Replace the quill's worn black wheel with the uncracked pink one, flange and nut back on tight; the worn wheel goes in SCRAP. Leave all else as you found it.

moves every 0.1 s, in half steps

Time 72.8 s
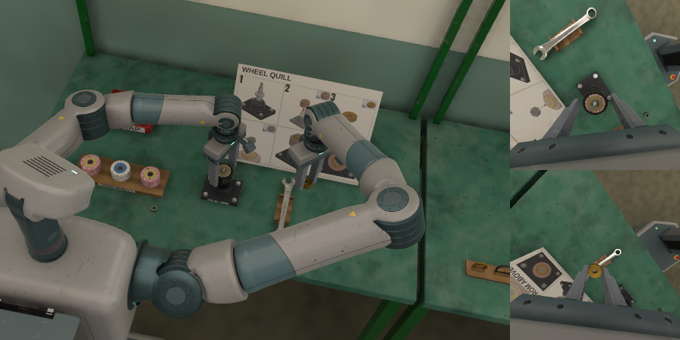C555 R562821465500600500415500447032e586730386 L507841482500600500442500418076e422777476

L497502499
L497500499500500500472
hold
hold
hold
L497496499
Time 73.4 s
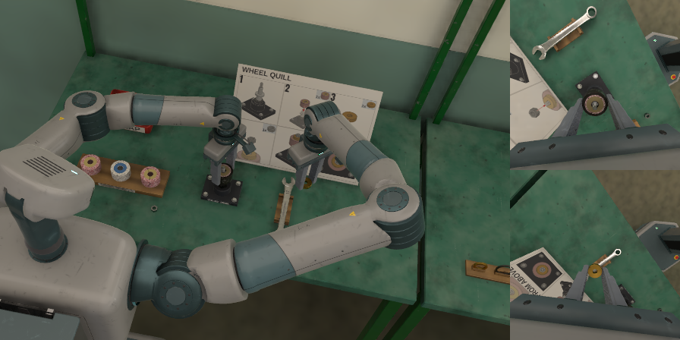C555 R562821465500600500415501447032e586730386 L507841482500600500443500418056e422777476

L497482499
L497464499500500500490
L497440497
L497424497
L497414499
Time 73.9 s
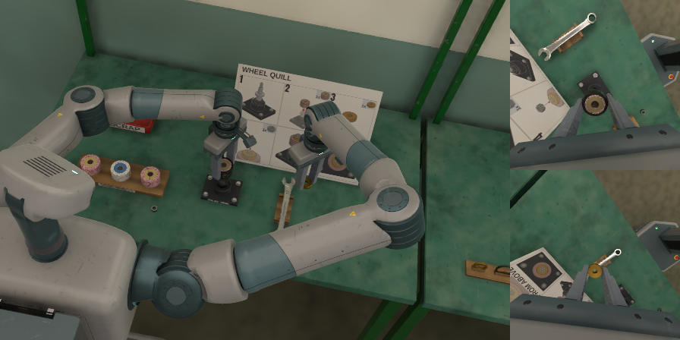C555 R562821465500600500415500447032e586730386 L507835482500600500442500418055e422773476

L493414503
L471434524
L445458547500498500500
L418486575
L402506589499496498500
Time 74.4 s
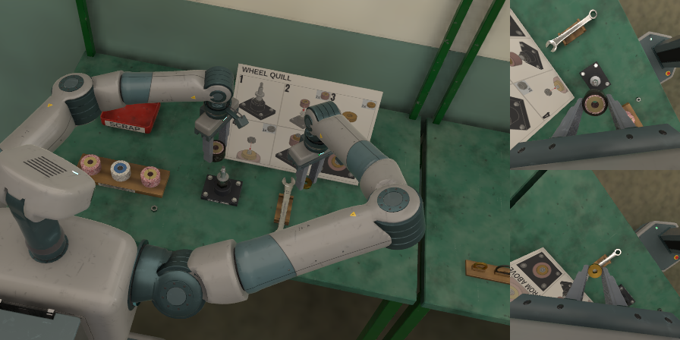C555 R562821464500600500415500447032e586730386 L499823490500600500443500418055e416766479

L396518596
L394524596500496500500
L394524596
L394526596501496502500
L393526597
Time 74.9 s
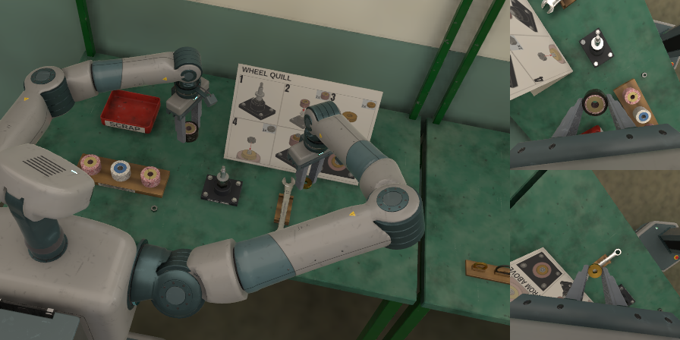C555 R562821465500600500415500447032e587730386 L479828510500600500445500416055e399769486

L393526599500496500500
L393526599500496500500
L393524599502496499500
L393524599503496501500
L393524597503496501500
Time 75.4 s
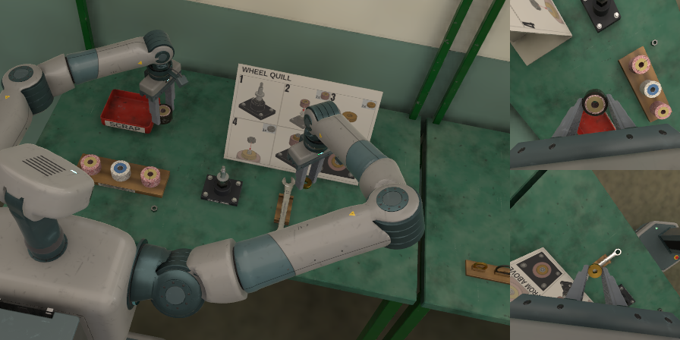C555 R562821465500600500415501447032e587730386 L459834530500600500447500415055e384772489

L393524597
L394526596500496500500
L401526591
L410526583502496499500
L434530558
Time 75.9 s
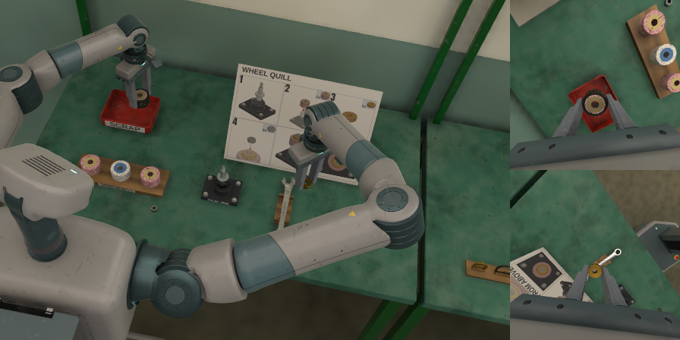C555 R562821465501600500415501447032e587730386 L440840548500600499449499414055e378773490

L458532534
L480526514
hold
hold
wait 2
L498508496
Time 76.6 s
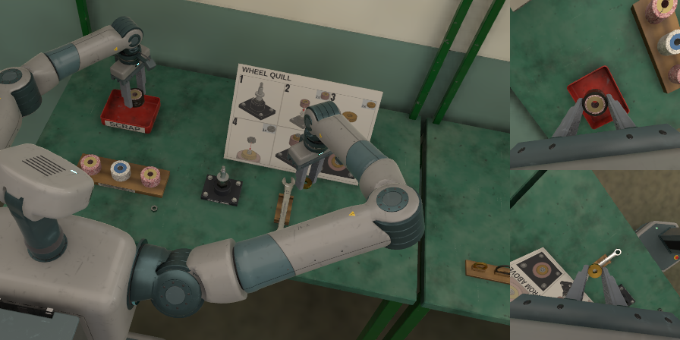C555 R562821465500600500415500447032e587730386 L436844551500600500449500414055e377775490

L499522494
L499542494
L499556494
L500562496
L500558496
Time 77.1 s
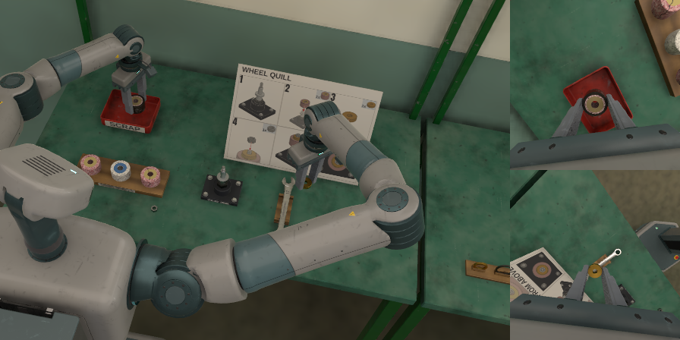C555 R562821465500600500415500447032e587730386 L437852551500600500450500414055e377780489

L498548496
L498538496
L497524497
L497516497500500500514
hold
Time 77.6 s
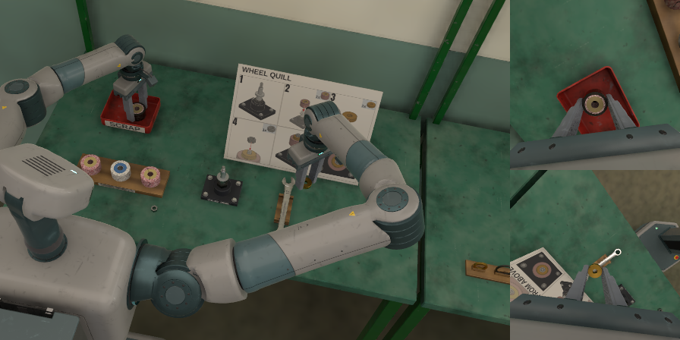C555 R562821465501600500415501447032e587730386 L437860551500600500450500414064e378784488

L499502498
hold
L499496498
L497482497
L497464497
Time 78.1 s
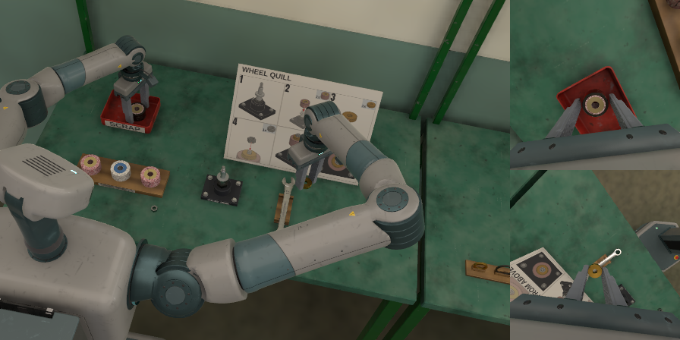C555 R562821465500600500415500447032e587730386 L437860551500600500450500414069e379784488

L497436497
L494416492
L487408471
L475416445
L458442413e399494500
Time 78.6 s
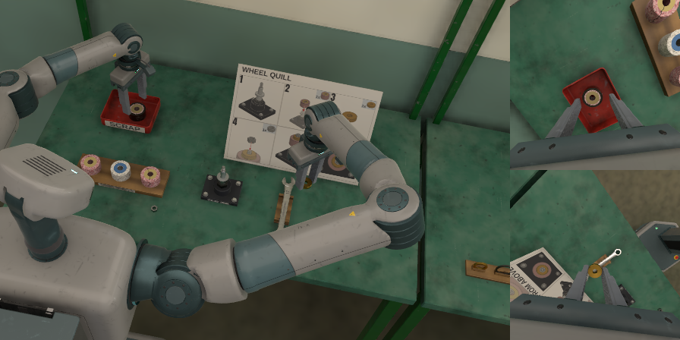C555 R562821465500600500415500447032e587730386 L436846548500600501450501414069e372777490

L448468390497500499503
L440490373497500499500
L437500366
L436502364
L435504362498500501503
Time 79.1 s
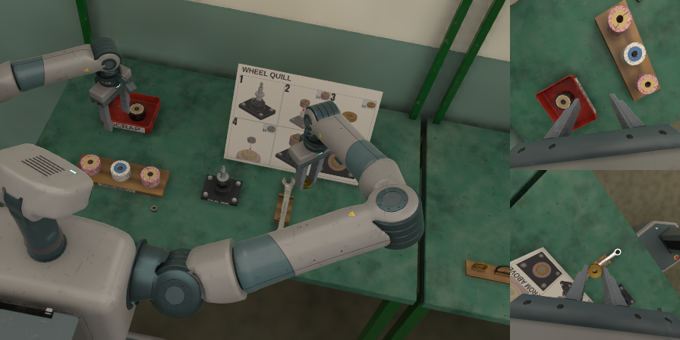C555 R562821465500600500415500447032e587730386 L425842525500600501450501414072e348779487

L435504362
L439504365
L442506373
L448508385496500500500
L459518415
